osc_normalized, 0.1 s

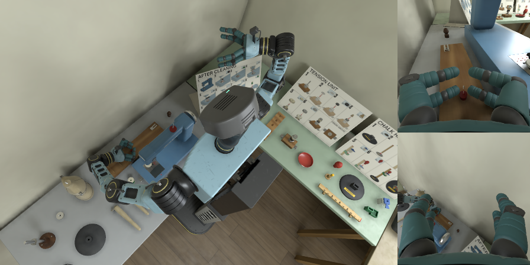R 304 -266 619, 78 56 -28, 61 -79 10, 112, tips 19 -66 131, 19 66 131, -19 66 131, -19 -66 131. L 433 142 42, -20 -92 -34, -98 21 0, 12, tips 19 14 109, 19 -14 109, -19 -14 109, -19 14 109. Base. Camera -2 308 1290, 18 -35 -92, -73 -68 12

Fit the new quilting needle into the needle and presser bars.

[0.000, 0.000, 0.000, 0.000, 0.000, 0.000, -1.00, 0.000, 0.000, 0.000, 0.000, 0.000, 0.000, 0.000, 0.000, 0.000, 0.000, 0.000, 0.000, 0.000, 0.000, 0.000, 0.000, 0.000, 0.000, 0.78, 0.000, 0.000, 0.000, 0.000, 0.000, 0.000, 0.000, 0.000, 0.000, 0.000, 0.000, 0.000, 0.000, 0.000, 0.000]
